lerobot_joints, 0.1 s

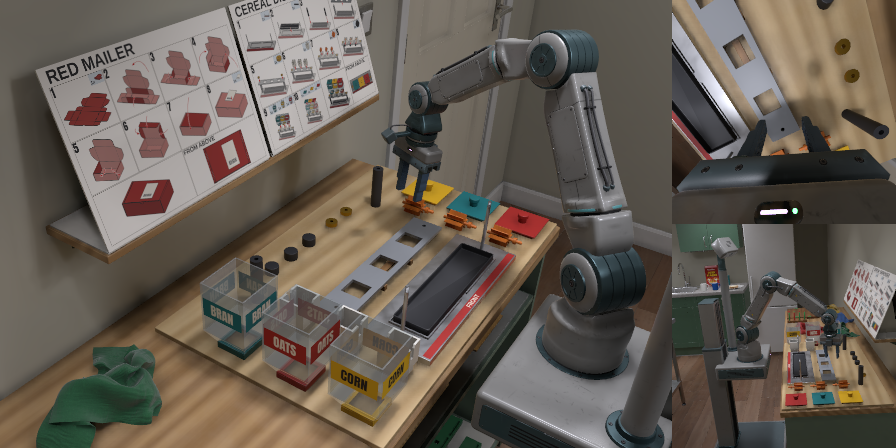R joints 37 29 16 98 -2 52 -90, 543 -196 144, 6 9 -99, 93 -36 2, 50. Torso joints 481. Base. Camera -115 1111 967, 46 -71 -54, -82 -57 4
{"j1.pos": 36.7, "j2.pos": 29.5, "j3.pos": 16.1, "j4.pos": 98.4, "j5.pos": -2.4, "j6.pos": 52.0, "j7.pos": -90.4, "grip.pos": 45, "t1.pos": 480.8, "forward.pos": 0.0, "left.pos": 0.0, "turn_left.pos": 0.0}

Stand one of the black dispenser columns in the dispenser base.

{"j1.pos": 36.3, "j2.pos": 36.0, "j3.pos": 14.7, "j4.pos": 84.4, "j5.pos": -1.5, "j6.pos": 59.1, "j7.pos": -87.3, "grip.pos": 45, "t1.pos": 480.8, "forward.pos": -0.2, "left.pos": 0.0, "turn_left.pos": 0.0}
